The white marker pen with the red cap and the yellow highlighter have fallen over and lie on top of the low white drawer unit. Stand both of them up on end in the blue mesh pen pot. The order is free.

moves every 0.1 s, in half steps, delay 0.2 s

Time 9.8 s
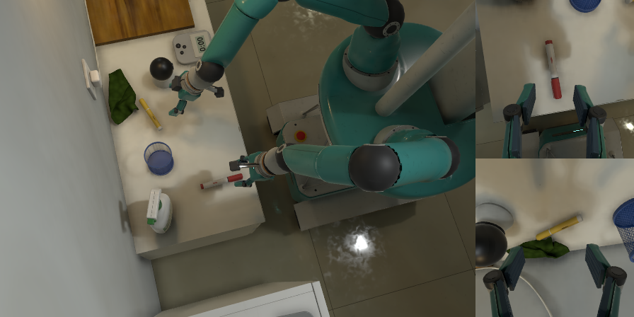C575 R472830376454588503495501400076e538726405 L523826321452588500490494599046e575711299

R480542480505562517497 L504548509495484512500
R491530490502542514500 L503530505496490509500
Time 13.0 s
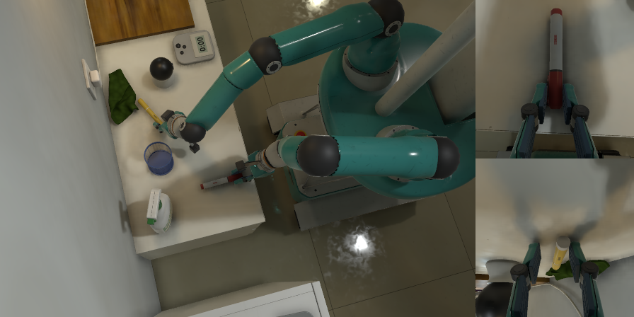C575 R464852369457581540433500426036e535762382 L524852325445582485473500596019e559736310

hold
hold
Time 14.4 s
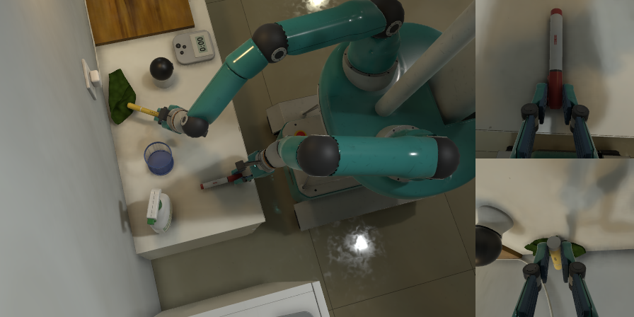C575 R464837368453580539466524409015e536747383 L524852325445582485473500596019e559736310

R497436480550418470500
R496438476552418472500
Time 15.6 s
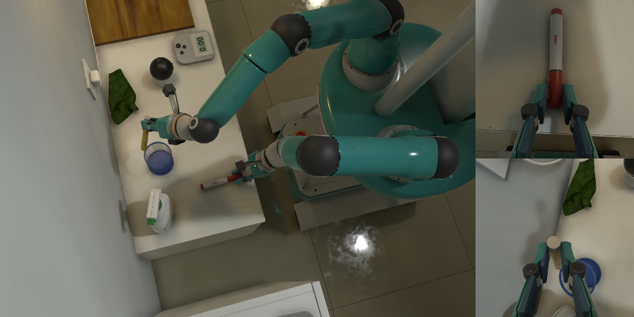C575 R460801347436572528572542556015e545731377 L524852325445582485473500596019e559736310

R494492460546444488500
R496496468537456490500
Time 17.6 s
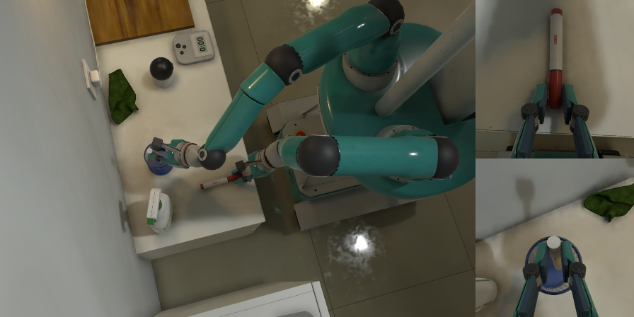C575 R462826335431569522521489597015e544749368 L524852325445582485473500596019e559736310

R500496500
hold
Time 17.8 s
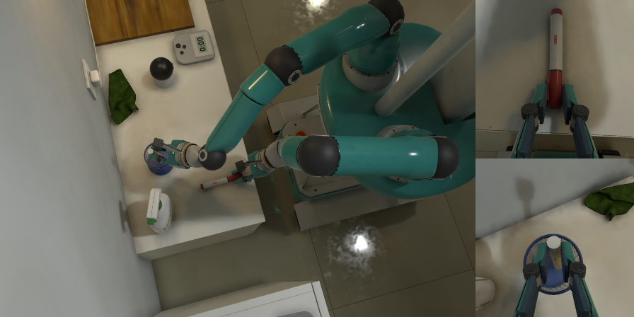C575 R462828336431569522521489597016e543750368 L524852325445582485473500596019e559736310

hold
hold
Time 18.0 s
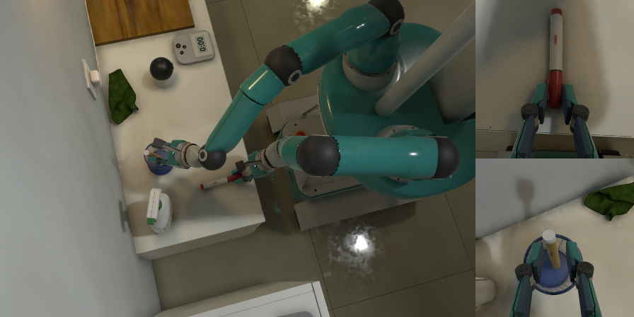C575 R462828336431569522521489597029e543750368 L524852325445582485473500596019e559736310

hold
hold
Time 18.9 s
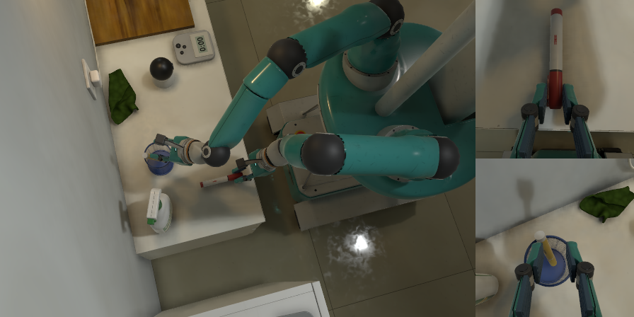C575 R464821336431569522521489597029e545740370 L524848325445582485476502597019e561731310

R480466619 L471420501459558494500
R476474620 L465422501455564493500
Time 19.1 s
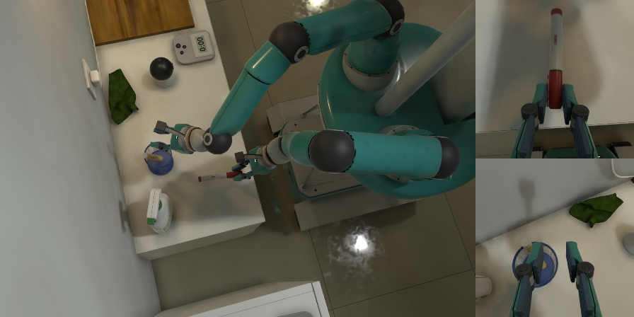C575 R465813345431569522520489597029e544732377 L522839325444581485490511599019e564724310

R475474618 L459424502450568492500
R476478614 L451428503448570491500
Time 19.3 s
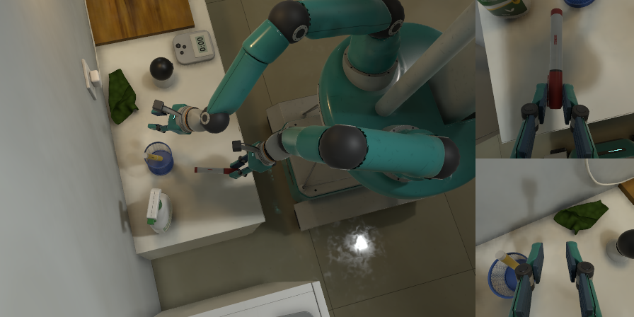C575 R463810358431569522520489597029e543726387 L520831325443580485510526596019e568718310

R478480603 L445432504447570493500
R485486574 L441436503447570493500
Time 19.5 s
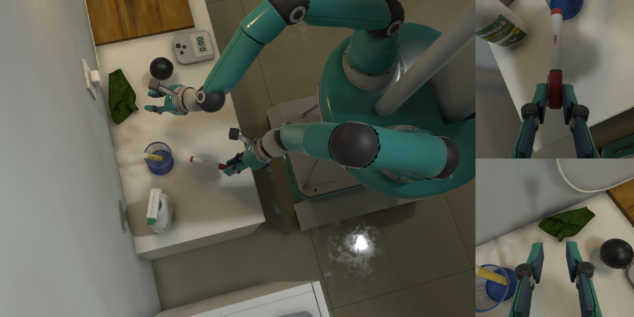C575 R460807370431569522520489597029e542722396 L515823325441579485534541585019e571713310

R491490546 L436440502447568493500
R497494519 L433446503445568494500
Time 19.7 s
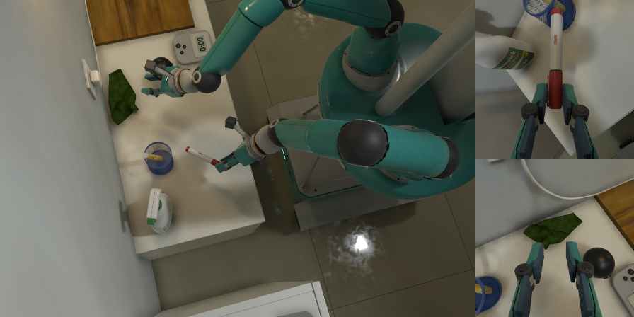C575 R457805382431569522520489597029e542720403 L509816326439578485554554564019e574710309

L429452504444568492500
R500496500 L426458503442568493500
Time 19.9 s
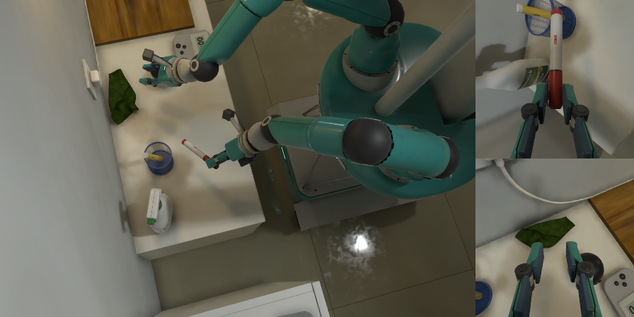C575 R456805387431569522520489597029e542719407 L503810326438577485569563537019e575708310

L424460503443568494500
L422466504443566494500
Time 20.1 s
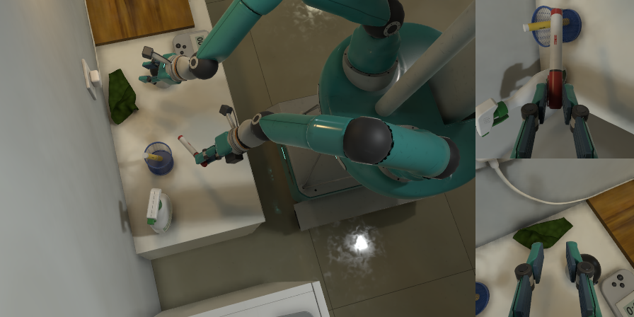C575 R456804388431569522520489597029e542719407 L495805326436576485576565506019e575709310

L421472504442566493500
L424478503440564493500
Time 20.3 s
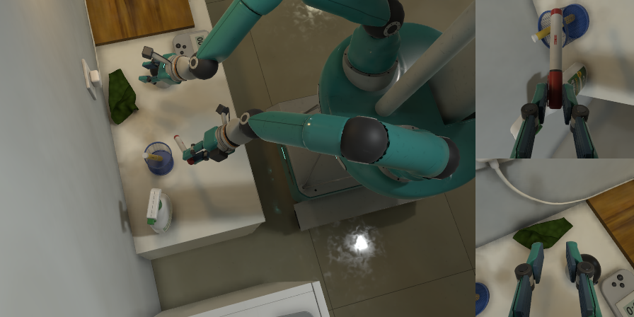C575 R456804388431569522521489597029e542719407 L487801327435574485575561474019e573710311

L431482504443562494500
L439488504449556495500
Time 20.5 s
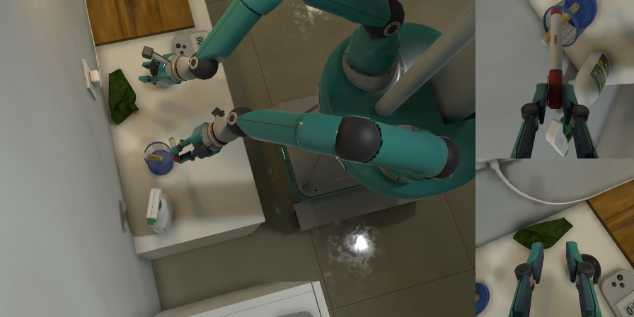C575 R456804388431569522521489597029e542719407 L478799327433573485567550446019e571713312

L447492502456548497500
L459496501464536497500
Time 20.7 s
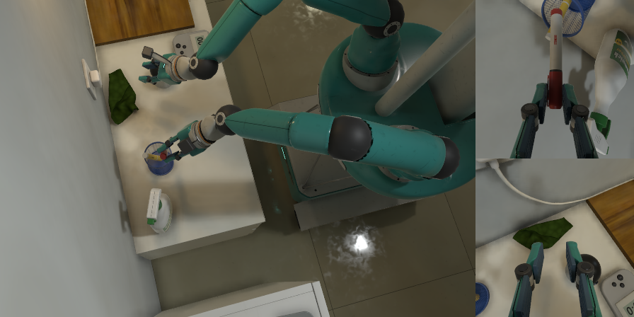C575 R456804388431569522521489597029e542719407 L471797328432572485553535423019e568717314

L469498500473528499500
L480498501483518498500
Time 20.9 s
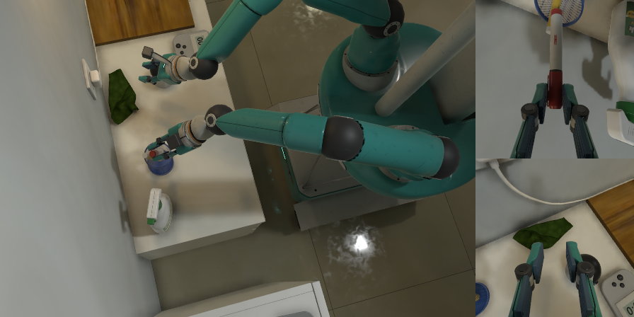C575 R456804388431569522521489597029e542719407 L465797328431571486539520410019e565721315

L488498501490508501500
L494496502
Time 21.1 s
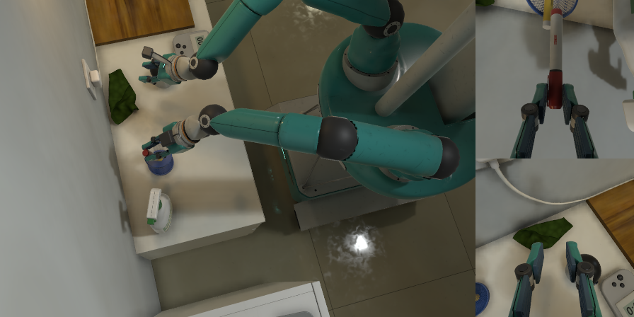C575 R456804388431569522521489597029e542719407 L461797328430570486529510405019e564724316

L498496501498502501500
hold
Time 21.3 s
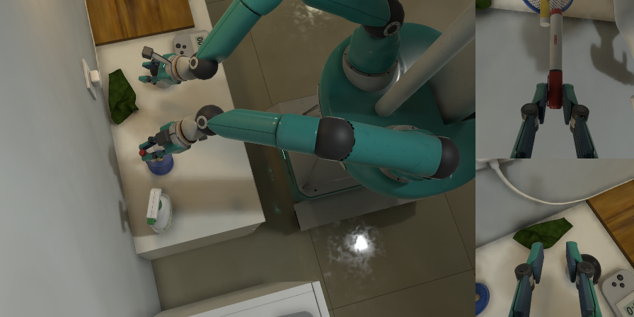C575 R456804388431569522521489597029e542719407 L460797328430570486526507404019e563725316

hold
L507514502
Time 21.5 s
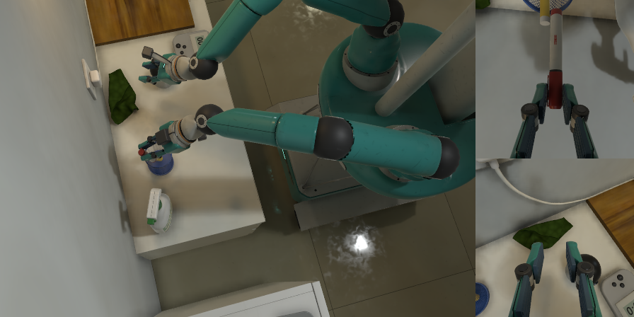C575 R456804388431569522521489597029e542719407 L459797328429569486526506404019e563726317

L512536505
L512562507
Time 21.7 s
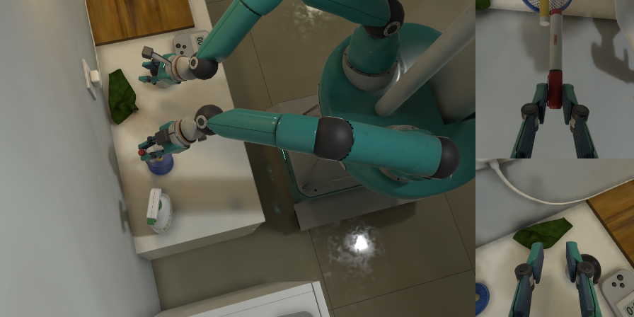C575 R456804388431569522521489597029e542719407 L459797328429569486525506403019e563726316

L513576509
L515580509
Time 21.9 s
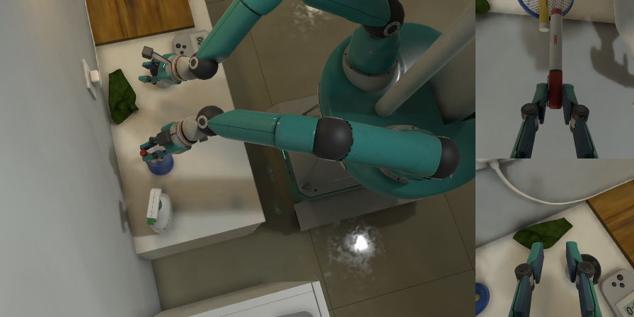C575 R456804388431569522521489597029e542719407 L460801328429569486525506403019e562727316

L515572509
L510558508
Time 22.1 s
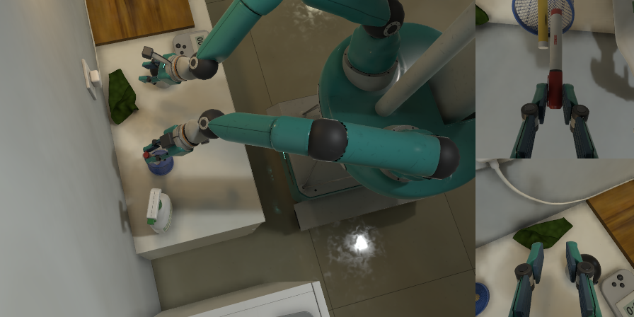C575 R456804388431569522521489597029e542719407 L462809329429569486525506403019e561731317

L508546506
L507530502
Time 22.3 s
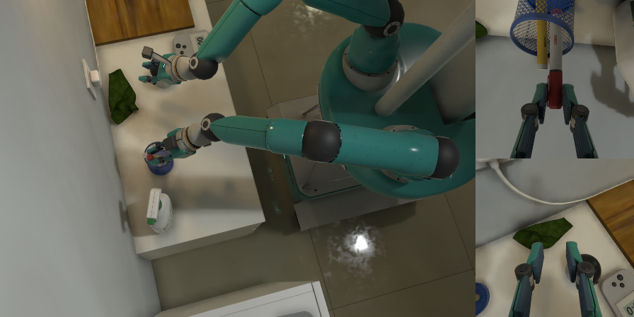C575 R456804388431569522521489597029e542719407 L463817330429569486525506403019e559735317

L504516501
L502504501
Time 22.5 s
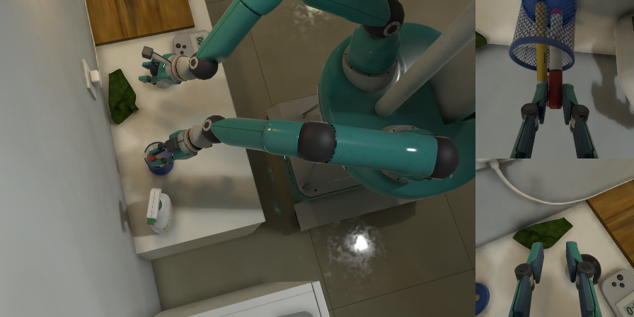C575 R456804388431569522521489597029e542719407 L464823331429569486525506403019e558738318

hold
hold
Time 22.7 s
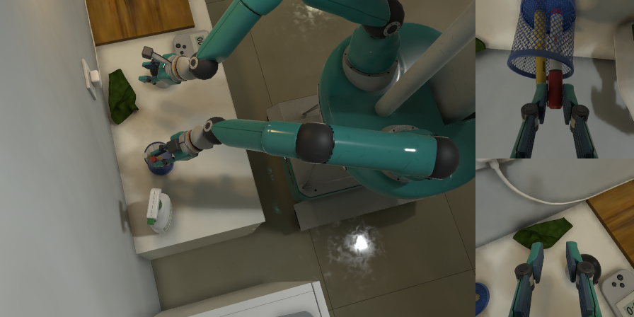C575 R456804388431569522521489597029e542719407 L464825331429569486525506403019e557739318

hold
L500496500500500500510
hold
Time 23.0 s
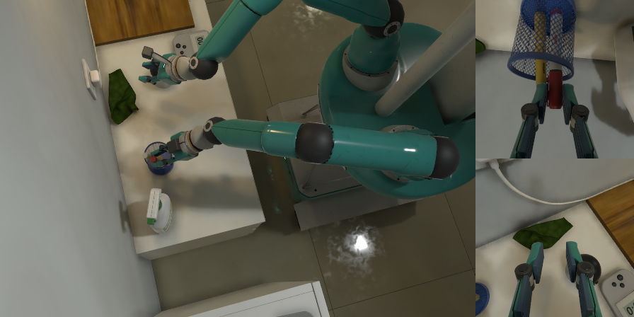C575 R456804388431569522521489597029e542719407 L464825331429569486525506403019e557739318

hold
L502498499
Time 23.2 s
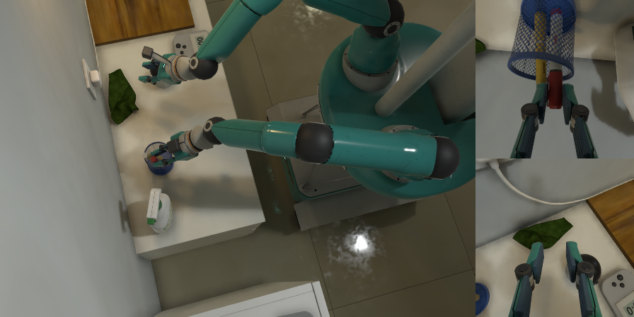C575 R456804388431569522521489597029e542719407 L464825331429569486525506403019e557739318

hold
hold
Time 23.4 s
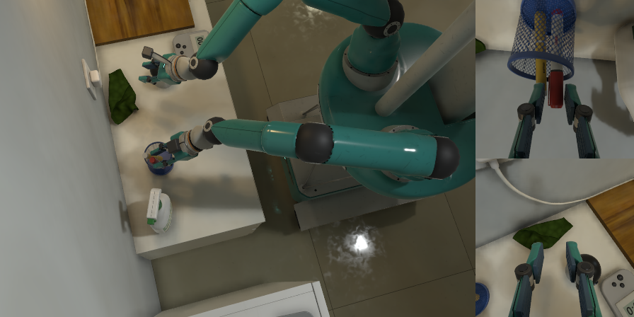C575 R456804388431569522521489597029e542719407 L464825331429569486525506403029e557739318

L504488501
L509474502
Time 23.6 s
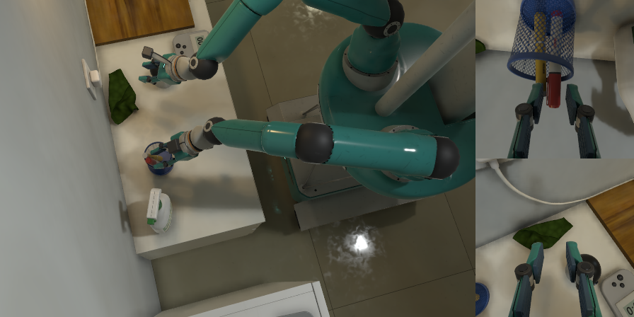C575 R456804388431569522521489597029e542719407 L464825331429570486525506403029e557739318

L523452500
L541428498
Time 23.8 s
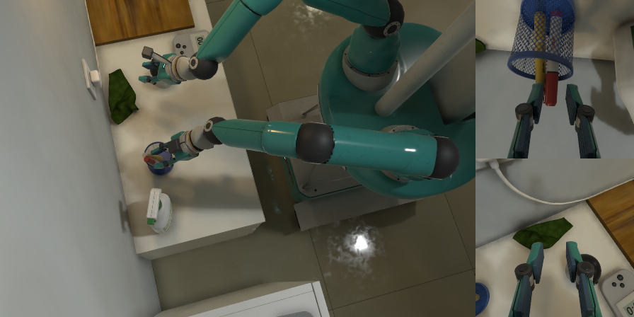C575 R456804388431569522521489597029e542719407 L465824331430570486525506403029e558739318

L558422485
L572434467
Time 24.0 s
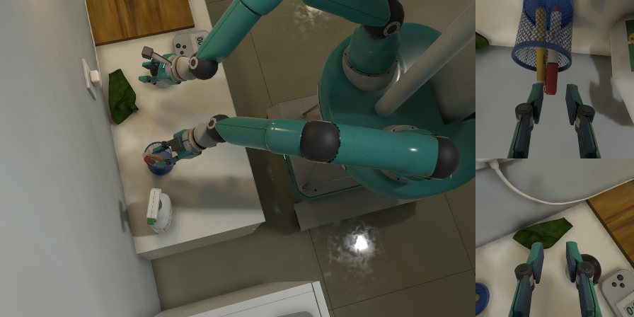C575 R456804388431569522521489597029e542719407 L468819331429569486525506403029e559734317

L572454458
L560468461
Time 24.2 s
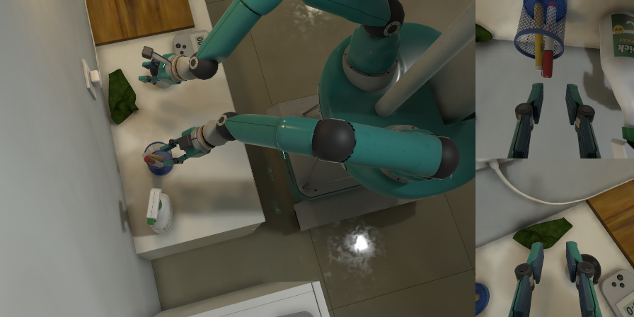C575 R456804388431569522521489597029e542719407 L474811329429569486525506403029e563725315

L538482473
L517492485
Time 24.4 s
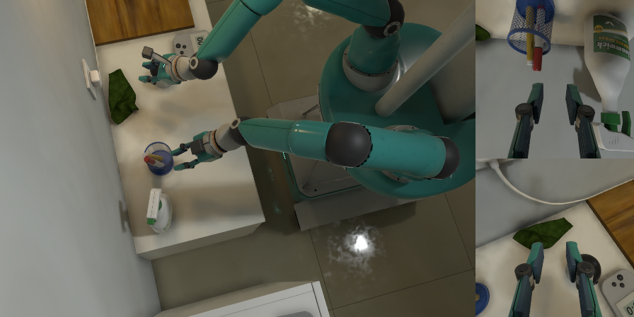C575 R456804388431569522521489597029e542719407 L482806325429569486525506403029e568717311

hold
hold
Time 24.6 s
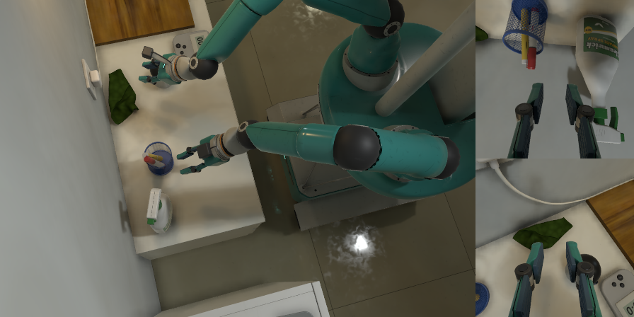C575 R456804388431569522521489597029e542719407 L484805322429569486525506403029e571714308

hold
hold
